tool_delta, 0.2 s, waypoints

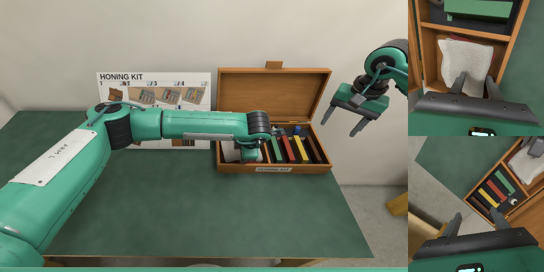R 403 411 400, -1 100 0, -80 -1 59, 70. L 143 572 421, 0 95 30, -1 30 -95, 49. Base. Head 0 48. Camera 1434, 0 75 66, 100 0 0

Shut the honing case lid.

R500500500 L500497482490500500500 B500500500
